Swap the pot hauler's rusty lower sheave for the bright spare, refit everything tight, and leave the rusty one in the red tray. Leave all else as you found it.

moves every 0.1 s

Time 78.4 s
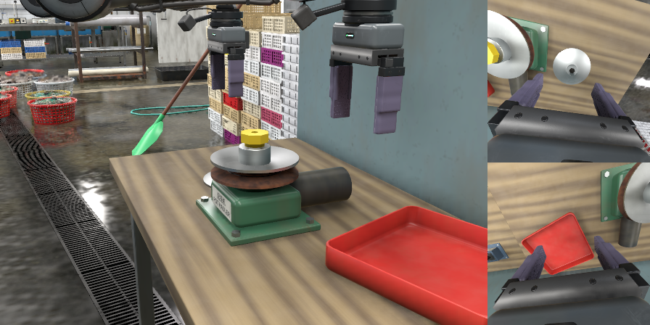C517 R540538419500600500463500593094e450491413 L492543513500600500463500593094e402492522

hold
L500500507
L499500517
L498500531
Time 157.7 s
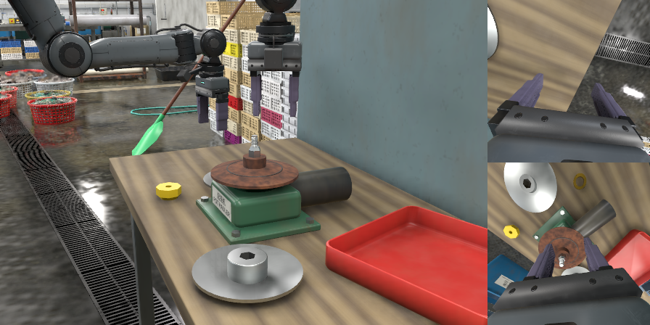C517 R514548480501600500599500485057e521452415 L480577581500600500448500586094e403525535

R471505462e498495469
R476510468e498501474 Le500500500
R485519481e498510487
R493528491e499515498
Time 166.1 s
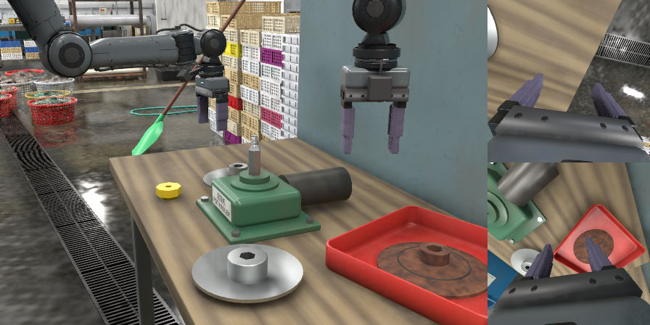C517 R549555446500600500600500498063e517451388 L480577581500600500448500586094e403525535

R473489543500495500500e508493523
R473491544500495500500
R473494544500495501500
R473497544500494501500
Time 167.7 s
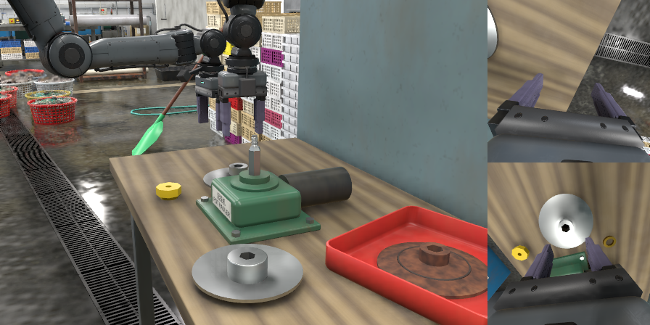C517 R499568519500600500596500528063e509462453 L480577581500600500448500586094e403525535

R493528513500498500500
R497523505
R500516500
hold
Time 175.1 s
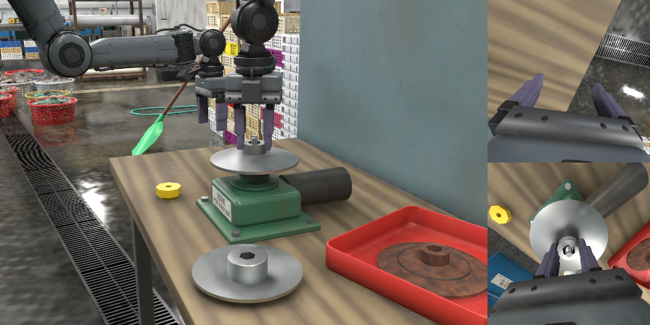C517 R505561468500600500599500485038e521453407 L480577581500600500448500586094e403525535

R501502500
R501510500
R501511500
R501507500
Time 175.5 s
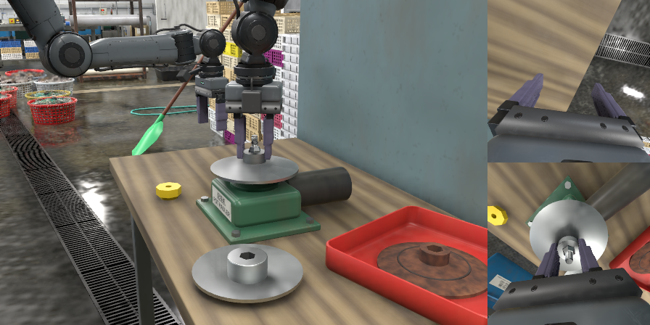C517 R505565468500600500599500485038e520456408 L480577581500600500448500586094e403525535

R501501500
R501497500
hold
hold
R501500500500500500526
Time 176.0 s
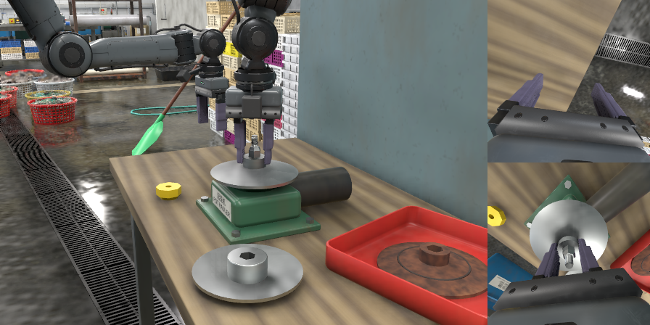C517 R505567468500600500599500486038e520457408 L480577581500600500448500586094e403525535

hold
hold
hold
hold
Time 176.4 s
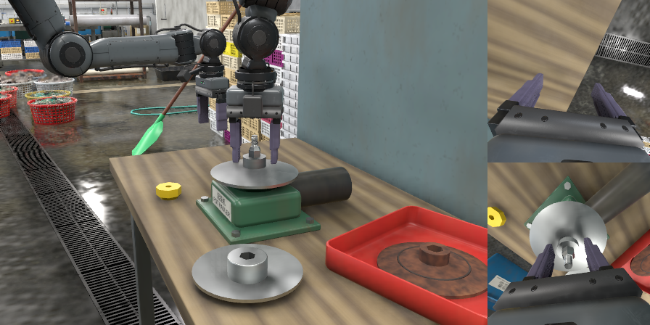C517 R506567469500600500599500485063e520457408 L481577581500600500448500586094e403525535

hold
hold
hold
R500494500
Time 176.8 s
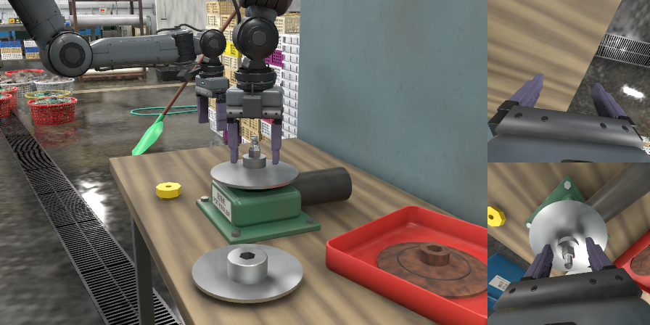C517 R505567468500600500599500485064e520457408 L480577581500600500448500586094e403525535

R500483500
R501472500
R501464500e501476493
R505465507
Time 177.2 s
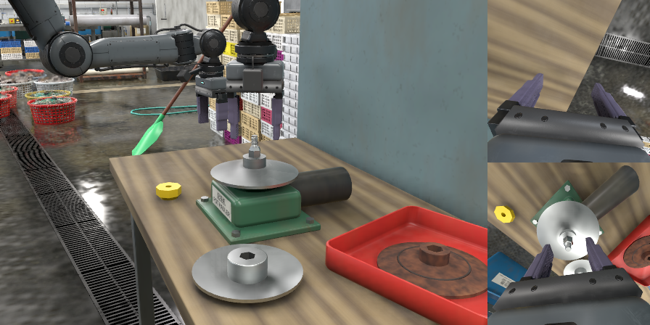C517 R506554469500600500599500485064e521450406 L480577581500600500448500586094e403525535

R513475518
R522487530
R529495540
R532500543
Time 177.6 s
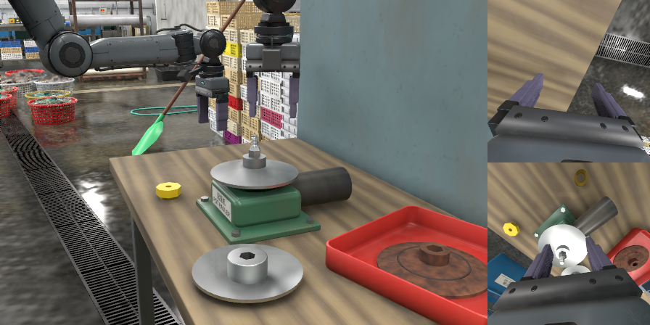C517 R516549483500600500599500485064e521446416 L481577581500600500448500586094e403525535

R533504544
R532511542
R530520540
R526530535
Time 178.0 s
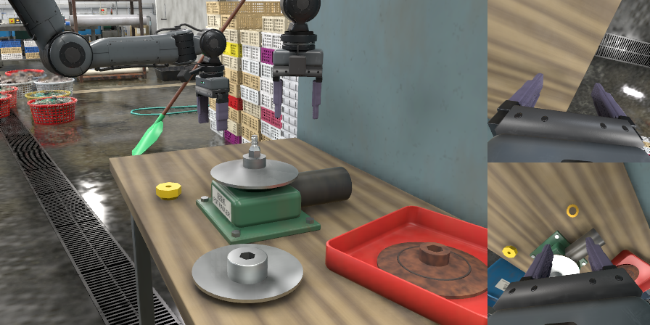C517 R529555502500600500599500485064e518451435 L481577581500600500448500586094e403525535

R521539529
R515546520
R509550511
R505545505
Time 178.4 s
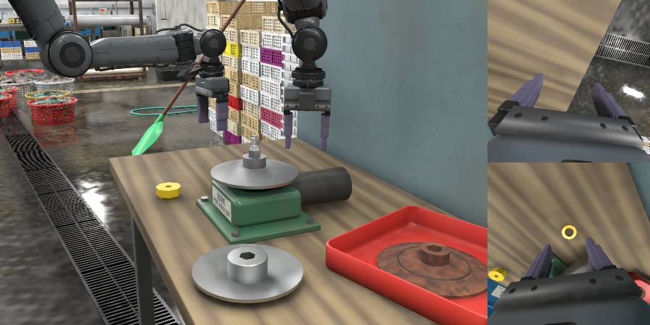C517 R534575510499600500599500485064e509465452 L480577581500600500448500586094e403525535

R502533501
R501519499
R501508499
hold
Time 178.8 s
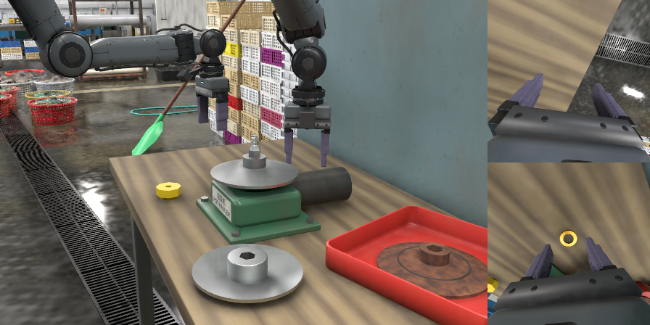C517 R534582511500600500599500485064e505471456 L480577581500600500448500586094e403525535

hold
hold
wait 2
R499500499
hold
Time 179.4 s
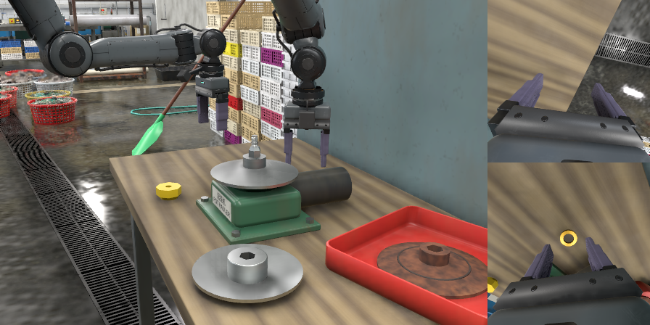C517 R534582510500600500599500485064e505471455 L480577581500600500448500586094e403525535

hold
hold
R500508500
R500516500
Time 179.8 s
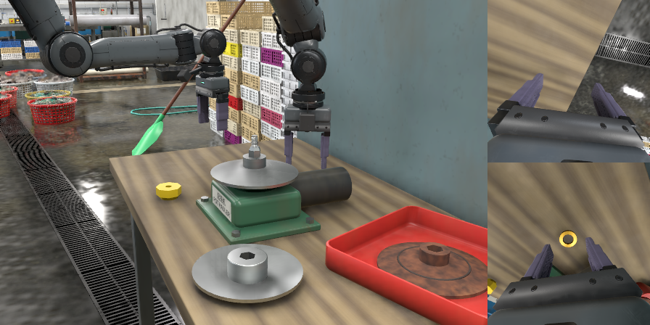C517 R534584510500600500599500485064e505472456 L481577581500600500448500586094e403525535

R498521500
R499520500
R500517500
R501512500
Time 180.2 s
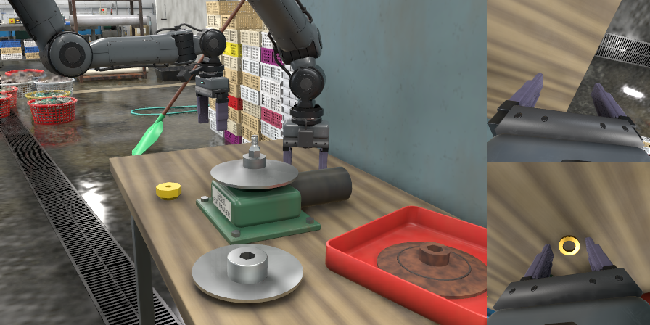C517 R534592510500600500599500485064e499479460 L480577581500600500448500586094e403525535

R501506500
R500502500
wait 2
R500500500500500500460
R500500500500500500460
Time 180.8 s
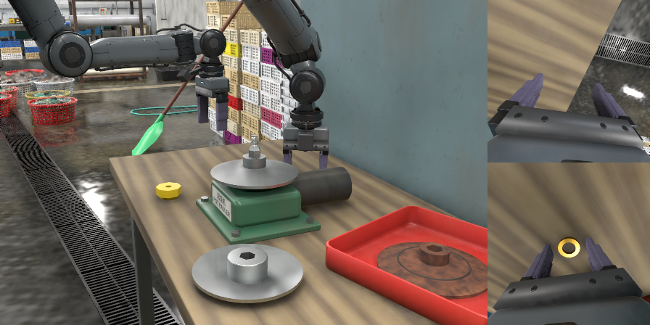C517 R534593510500600500599500485064e497481461 L480577581500600500448500586094e403525535

R500500500500500500460
hold
R500500500500500500460
R500500500500500500490
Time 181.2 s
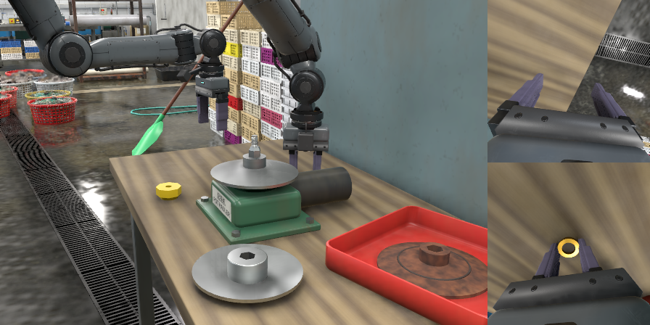C517 R534593510500600500599500485038e497481461 L480577581500600500448500586094e403525535

R500498500500500500490
R500489500500500500490
R501478500
R501465500
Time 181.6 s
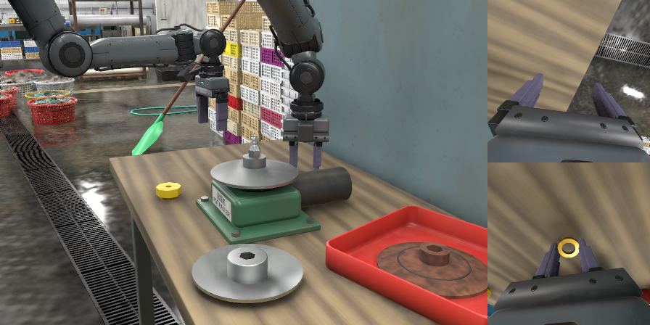C517 R534587510500600500599500485038e501477458 L480577581500600500448500586094e403525535

R500455499
R498450497
R495450493
R490452488e518464474
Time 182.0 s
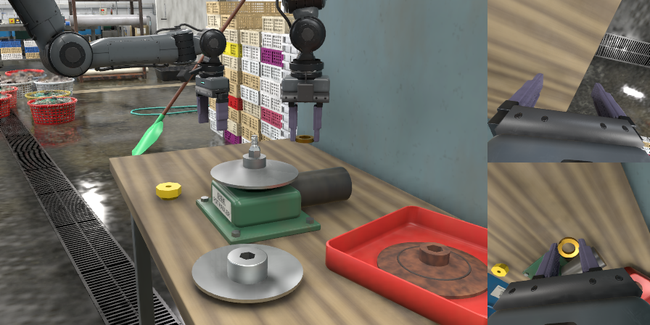C517 R533565508501600500599499485038e512461448 L480577581500600500448500586094e403525535

R486456482e515466469
R481463474
R476470467
R472480463
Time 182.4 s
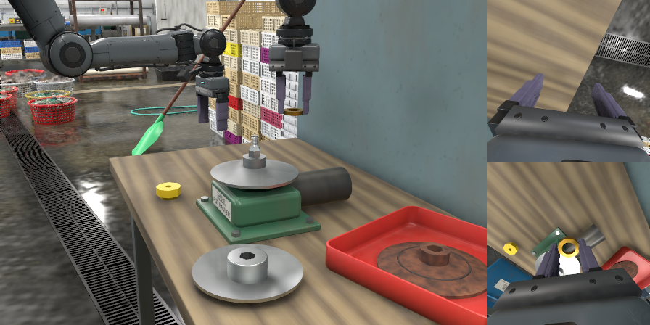C517 R524549495501600501599499485038e519449432 L481577581500600500448500586094e403525535

R470489461
R469495459
R469498459
R471503461
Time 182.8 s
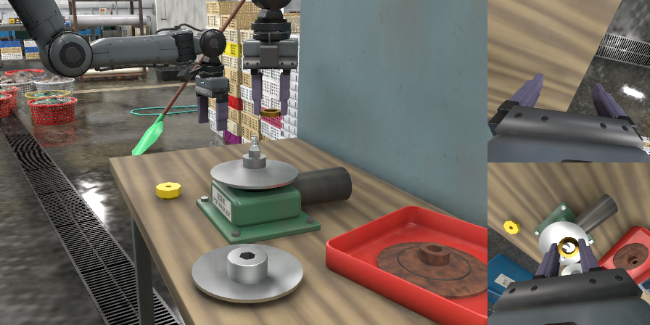C517 R512547477501600500599499485038e521447413 L480577581500600500448500586094e403525535

R474507465e498500471
R482511477
R491512489
R497509496
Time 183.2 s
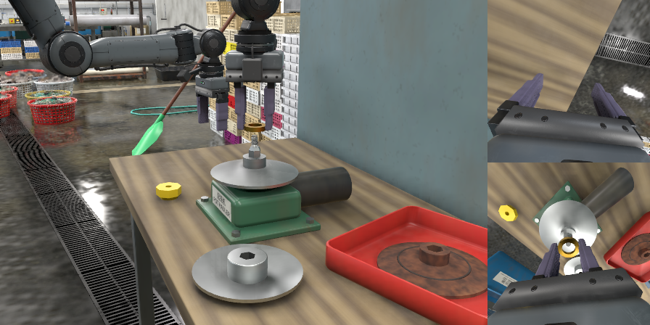C517 R505552468500600500599500485038e521448405 L480577581500600500448500586094e403524535

hold
hold
hold
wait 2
R500506501
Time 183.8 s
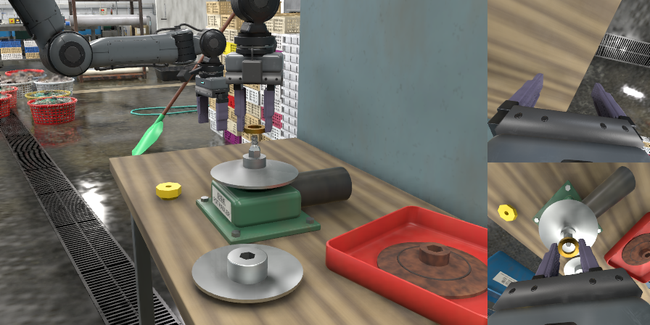C517 R505552468500600500599500485038e521449405 L480577581500600500448500586094e403524535

R500512501
R500514500
R500514500
R500514500
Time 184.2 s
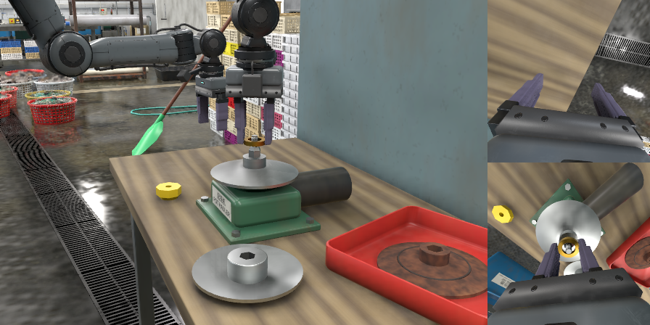C517 R505559468500600500599500485038e521452406 L480577581500600500448500586094e403524535

R500514500
R499512500
R500509500
R500505500
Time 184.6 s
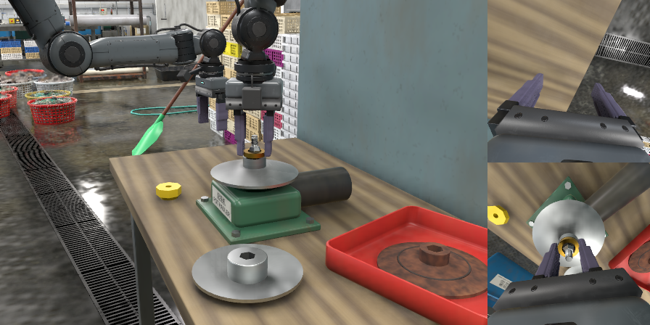C517 R505564468500600500599500485038e520455407 L480577581500600500448500586094e403524535

hold
R500500500
hold
R500500500500500500540
R500500500500500500540
R500500500500500500540
R500500500500500500540
R500500500500500500540
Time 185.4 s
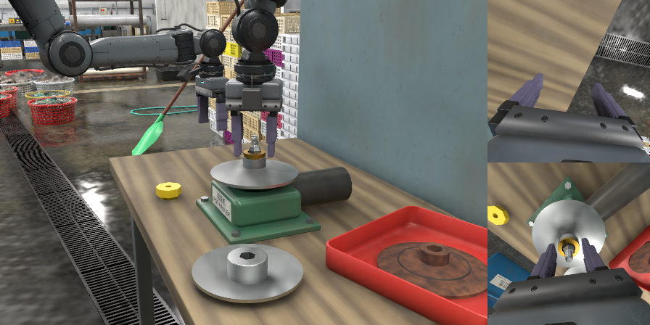C517 R505564468500600500599500485056e520456407 L480577581500600500448500586094e403524535

R500500500500500500534
hold
hold
R500498500
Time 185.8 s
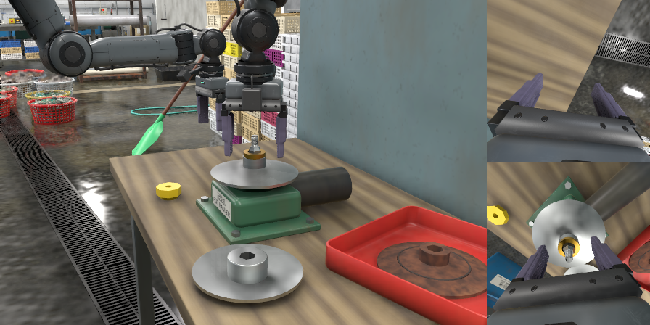C517 R505564468500600500599500485083e520456407 L480577581500600500448500586094e403524535

R500489500
R500479499
R500472498
R500470495
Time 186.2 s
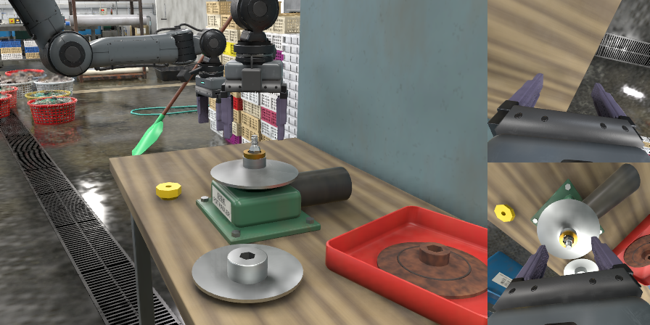C517 R505554468500600500599500486083e521451405 L481577581500600500448500586094e403524535

R498477481500499500500
R496487465500497500500
R494495453499496500500e488493454 Le500501500
R493500448499496501500e483497450
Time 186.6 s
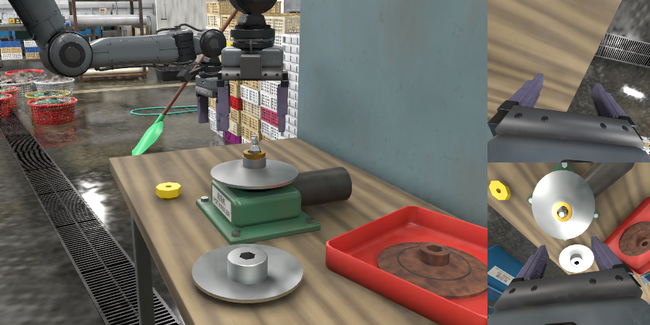C517 R504549451500600500599500490083e518447390 L481577581500600500448500586094e403524535

R494504448500496501500e478500447
R494508448500496500500
R494513450500497500500
R494520453500497500500
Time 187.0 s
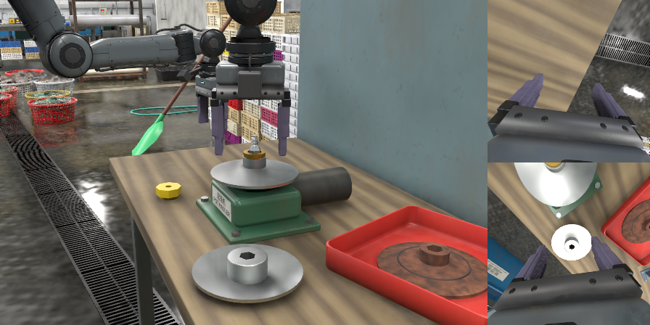C517 R502553429500600500600500495083e508448366 L480577581500600500448500586094e403525535

R494527456500497500500e467515461
R495533461500497500500
R497539471
R499541482500498500500
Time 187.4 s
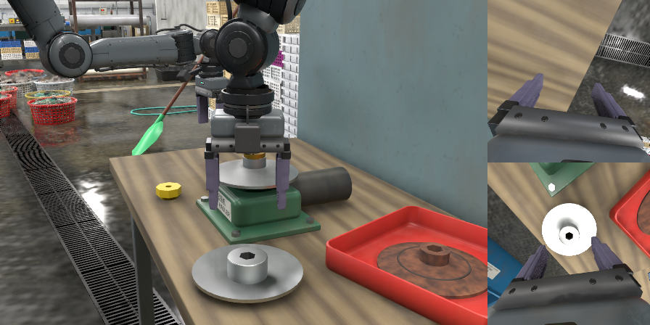C517 R501569413500600500600500499083e497454354 L480577581500600500448500586094e403525535

R499533492
R500522498500500499500
R500511500
hold
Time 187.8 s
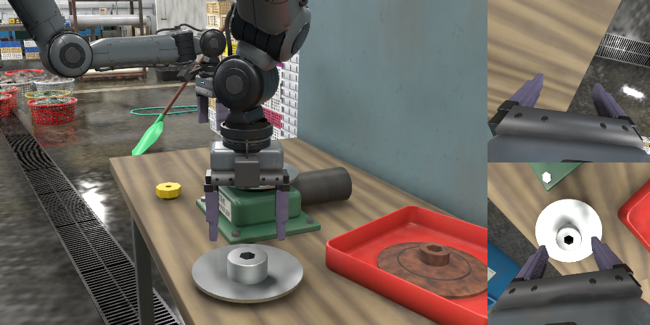C517 R501577412500600500600500500083e499457356 L480577581500600500448500586094e403525535

hold
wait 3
R500500501
hold
hold
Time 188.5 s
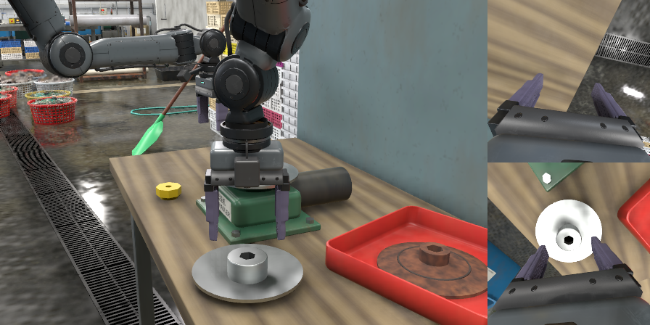C517 R501577412500600500600500500083e499457356 L480577581500600500448500586094e403525535

hold
R500508500
R500516500
R500520500e503513507
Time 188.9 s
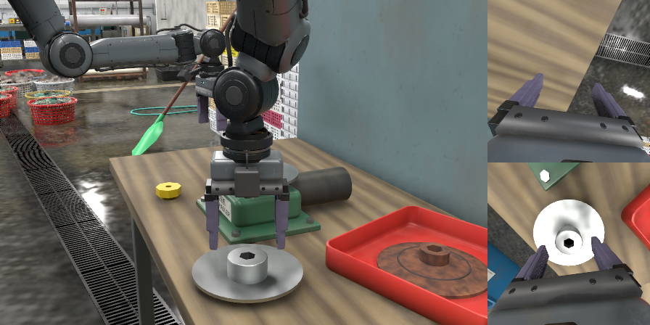C517 R501582412500600500600500500083e500459358 L481577581500600500448500586094e403525535

R501520500e502513505
R499517500e502511505
R500511501
R500506500
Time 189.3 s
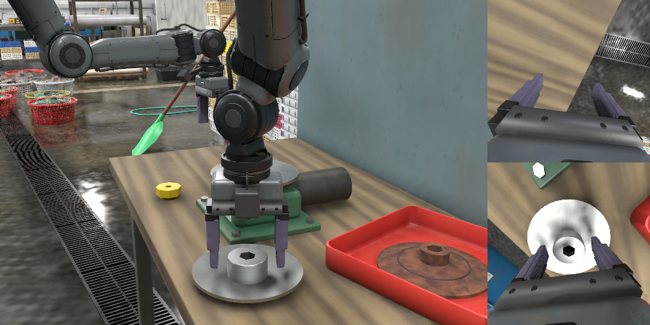C517 R501588413500600500600500500083e501464360 L480577581500600500448500586094e403525535

hold
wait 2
R501499500500500500460
R500500500500500500460
R500500500500500500460
